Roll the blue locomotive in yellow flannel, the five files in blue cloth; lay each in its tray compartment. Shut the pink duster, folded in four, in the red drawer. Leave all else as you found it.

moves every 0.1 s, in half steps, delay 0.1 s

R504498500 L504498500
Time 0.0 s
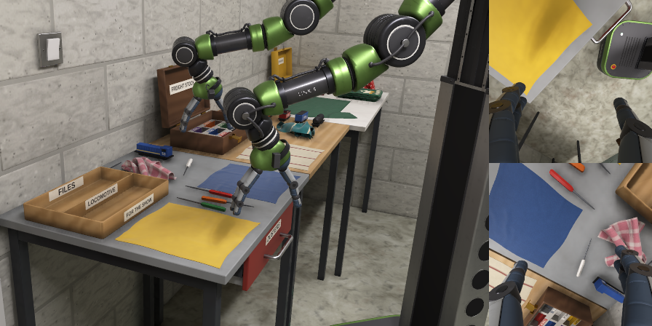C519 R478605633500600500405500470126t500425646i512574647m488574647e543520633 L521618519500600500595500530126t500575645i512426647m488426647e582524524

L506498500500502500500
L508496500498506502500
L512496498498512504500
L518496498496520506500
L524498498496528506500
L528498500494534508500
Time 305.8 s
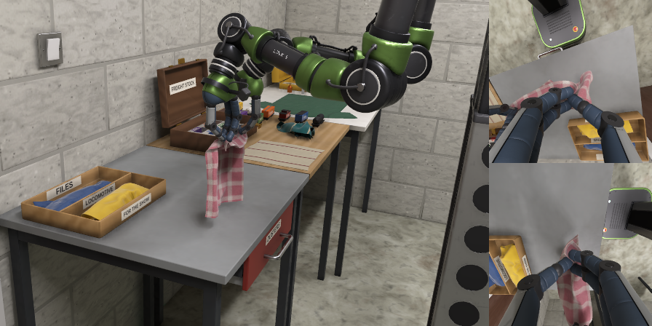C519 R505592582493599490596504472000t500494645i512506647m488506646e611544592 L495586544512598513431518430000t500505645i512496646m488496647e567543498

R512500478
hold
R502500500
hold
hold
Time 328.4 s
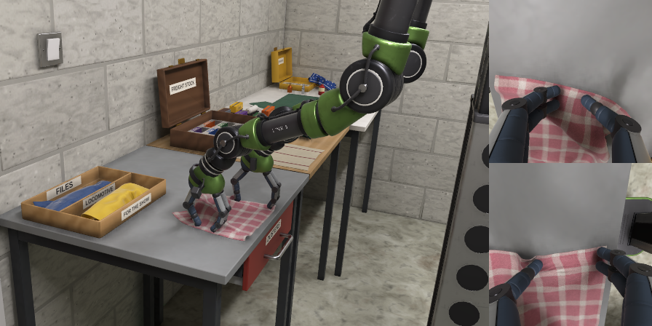C519 R517643583501600500595499470081t500449645i512548646m488546646e606544590 L486643542503600504406501535031t500525645i512477646m488477646e565543496

Rt500507500i500495500m500495500
Rt500512500i500491500m500491500
Rt500517499i500487500m500487499 Li500499500
Lt500500501
Ri500492500m500492500
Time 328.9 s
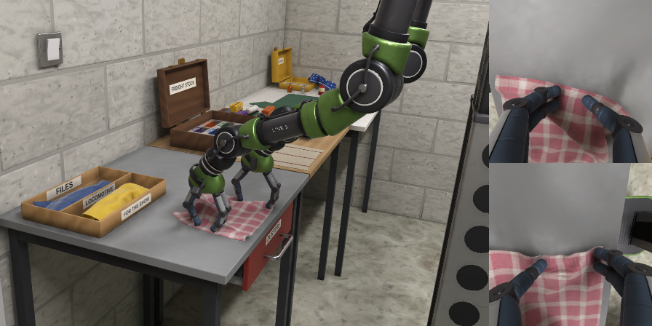C519 R517643583501600500595499470065t500458645i512541646m488539646e607544590 L486643542503600504406502535032t500526645i512477647m488477646e565543496

Rt500505500i500493500m500494500
Lt500499500
hold
hold
Rt500500501
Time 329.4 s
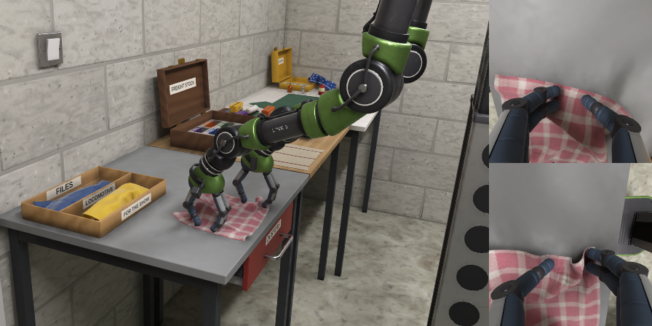C519 R517643583501600500595499470047t500467645i512532646m488530646e607544590 L486642542503600504406501535031t500525646i512477647m488477646e565543496

R504502500t500499501m500500501
R504500500t500496501i500503501m500504501
R504500500t500492501i500508501m500509501
R504500500498498498500t500489500i500511500m500513500
Rt500489500i500511500m500512500
Rt500491500 L502500498
R502502500500500500500i500503500m500503500
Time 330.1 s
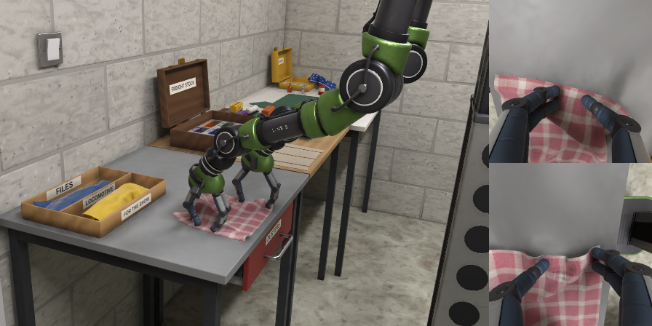C519 R517643583501600500595499470066t500458645i512541647m488541647e607544590 L486642542503600504406501535031t500525646i512476647m488477646e565543496

Ri500499500
R502500500t500495500i500501500m500502500
Lt500499499
R504500500t500494500i500504500m500504500 L502502500
hold
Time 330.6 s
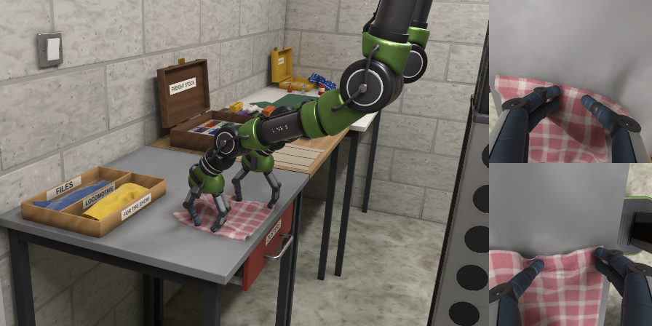C519 R517643583501600500595499470077t500451645i512544647m488545647e607544591 L486642542503600504406501535031t500525646i512477647m488477646e566543496

Rt500495500i500505500m500505500 L502500500
R504500498 Lt500501500
Rt500496500i500504500m500504500
hold
R502502500
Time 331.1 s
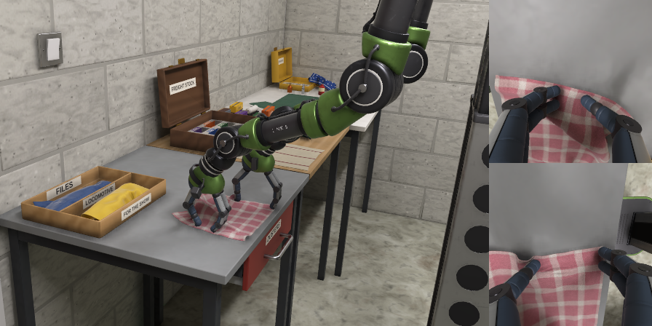C519 R518643583501600500595499470088t500445645i512550647m488550647e608544591 L486643542503600504406502535030t500524645i512477646m488477646e565543496

Ri500499500m500499500 Lt500500501
R502500500t500506500i500495500m500496500
Rt500512501i500491500m500492500
Rt500516500i500489500m500489500 Li500499500
Rt500511500
Rt500507500i500494500m500493500 Lt500501500
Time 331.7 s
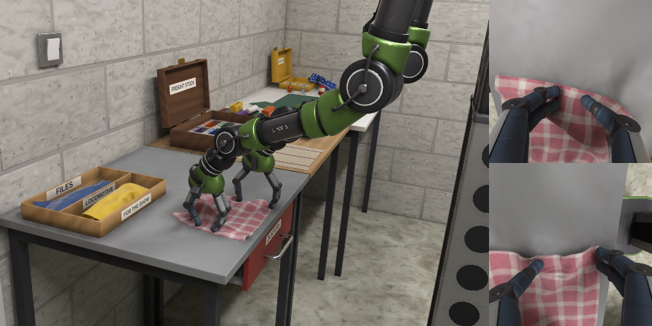C519 R517643583501600500595499470074t500453646i512544647m488544647e608544591 L486643542503600504406501535030t500524646i512477647m488477646e566543496

Rt500505499i500495499m500494499
Rt500504500
Ri500497500m500497500
Ri500497500m500498500
Lt500501500
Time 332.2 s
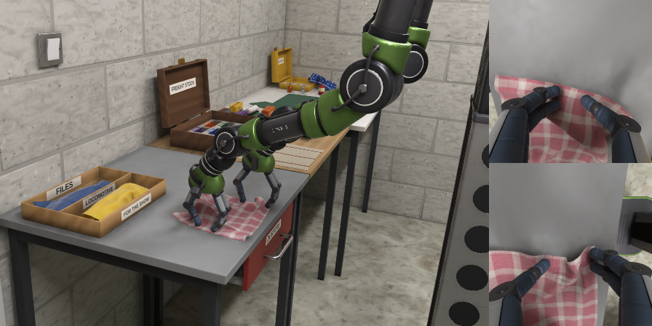C519 R518643583501600500595499470058t500461645i512536646m488536646e608544591 L486643542503600504406501535031t500524645i512476646m488477646e566543496

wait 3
R504500498 Li500499501
R504496498 Lt500501501
R504494498
R502486500t500498500i500503501m500503501
R498480500500502500500t500504500i500496500m500496500 Lt500501500
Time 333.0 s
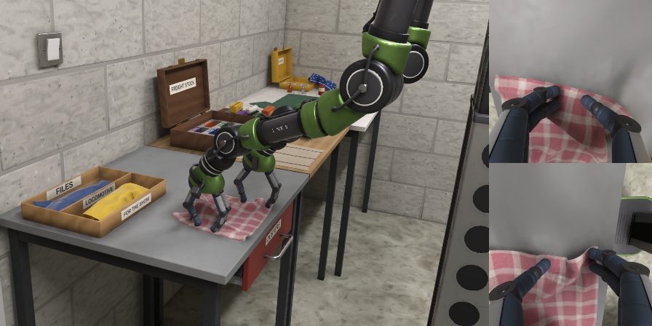C519 R518642582501600500595499470056t500461645i512534646m488535646e608544591 L486642542503600504406501535031t500525646i512476647m488477646e566543496

R494478500t500512500i500489500m500488500
R488478500m500488500
R480478502500502500500t500510500i500495500m500495500
R474480502500504500500i500497500m500497500
R472482502500504500500t500504499i500497499m500497499
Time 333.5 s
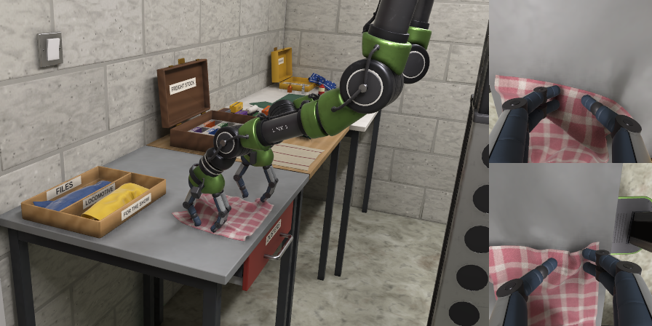C519 R516638583501600500595499469036t500472646i512525646m488525647e608544591 L486642542503600504406501535031t500525646i512476647m488477646e566543496

R474488502500504500500t500501500i500498500m500498500
R478494504500506500500t500505498i500497499m500497499
R482498504t500499500i500501500m500501500
R482502502500504500500t500499501i500500501m500500501
R484504500500504502500t500498501i500501501m500501501
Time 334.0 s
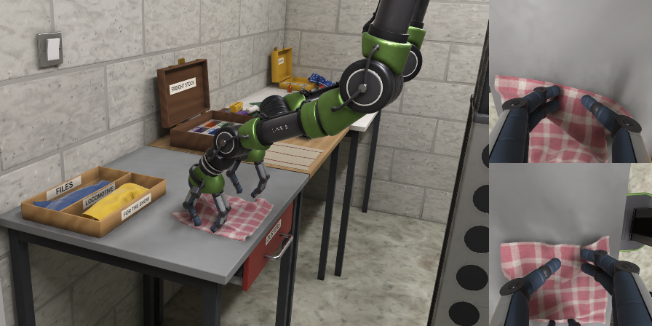C519 R510636583502600499594498466029t500477644i512523646m488523646e603543590 L486642542503600504406501535031t500525646i512476647m488477646e566543496

R486508502500506500500
R488508502 Li500499500
R490508502500504500500
R494510500
R496510500502504502500
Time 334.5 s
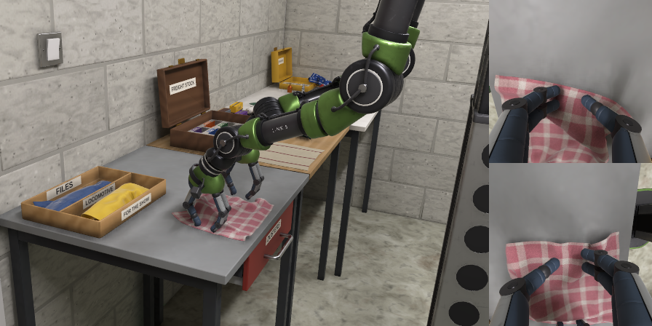C519 R507638584502600499593498463032t500475645i512524647m488524647e599542589 L486643542503600504406501535031t500525646i512476647m488477646e566543496

R498510500
R500512500500502500500 Li500500499
R500514502500502500500
R500516502
R500514500500502500500 Li500500501
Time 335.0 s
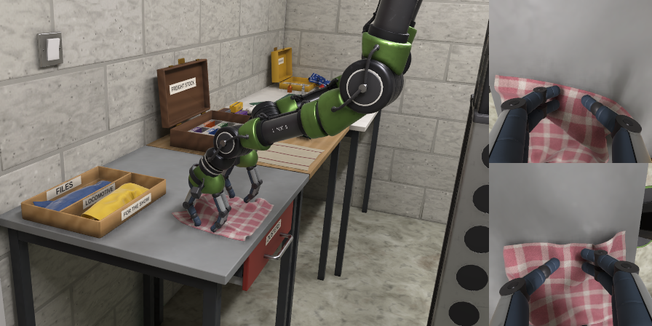C519 R506640584501600500592499461032t500475645i512524647m488524647e596542589 L486643542503600504406501535031t500525646i512476646m488477646e566543496

Lt500499500i500500501
R502504500 Lt500499500
Lt500499500
Lt500501500
Lt500501500
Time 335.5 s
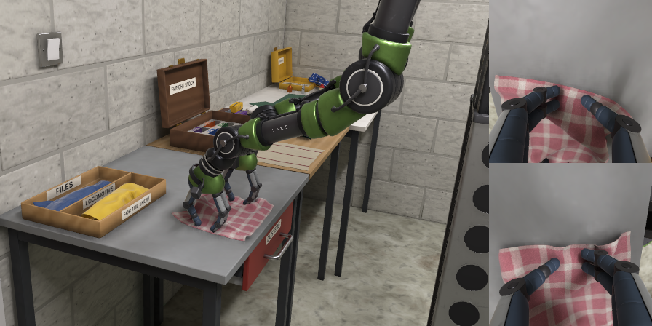C519 R506642584501600500592499460032t500475645i512524647m488524647e594541589 L486643542503600504406501535031t500525645i512477647m488477646e566543496

hold
R502500500 L502500500498500500500
R502502500 L502502500498500502500
R502504500 L502502500498500502500
R502506500 L502502500498500502500
R502504500
L502502500498500500500
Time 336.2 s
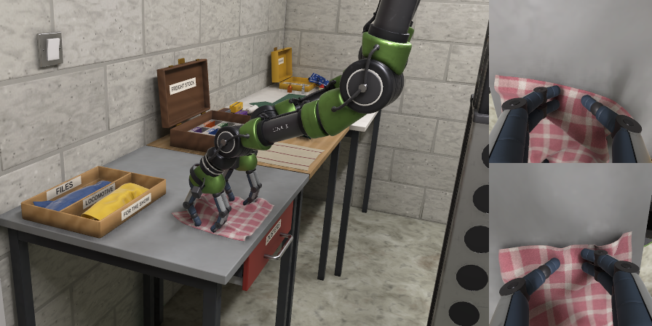C519 R506643584501600500592499460031t500476645i512524647m488524647e594541589 L486643542502600503406501535031t500525645i512477646m488477646e566543497

R502502502 L502502498498500500500
hold
R502502504m500499500 L502500496498500500500
R500500506500498500500 L502502494
R500502508t500499501 L502502494496498500500t500500501
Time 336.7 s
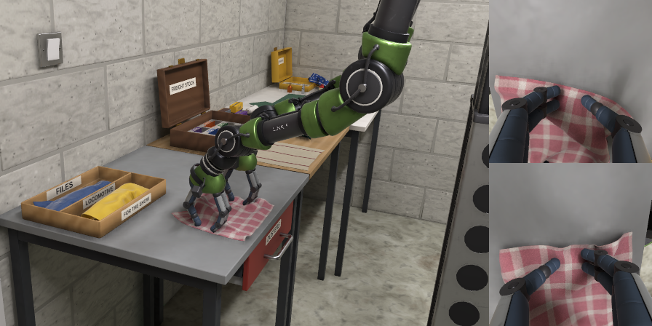C519 R506643584501600500592499460031t500476645i512524647m488524647e594541589 L486643542502600502406501535031t500525645i512477646m488477646e566543497

R500502508 L502502492
R500502508500498500500 L504502492
R500502508 L504502490498500502500
R500502506t500498501
L502502496498500500500
